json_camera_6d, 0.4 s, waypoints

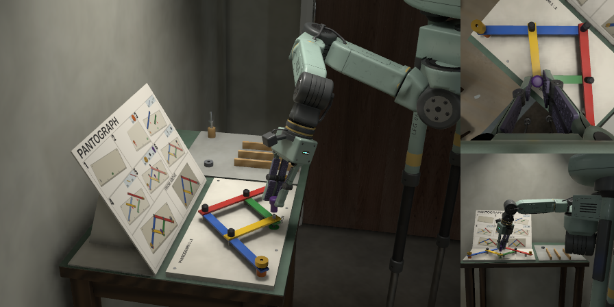R 103 95 1269, -30 93 24, -50 -36 79, 20. Base. Camera 706, 0 -91 -42
{"arm": {"position": [0.103, 0.095, 1.269], "rotation": [-0.815, -0.113, -0.568, -0.499, -0.362, 0.787], "gripper": 0.020}, "base": [0.000, 0.000, 0.000]}

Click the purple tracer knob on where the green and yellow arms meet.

{"arm": {"position": [0.104, 0.097, 1.270], "rotation": [-0.815, -0.116, -0.568, -0.499, -0.361, 0.788], "gripper": 0.000}, "base": [0.000, 0.000, 0.000]}
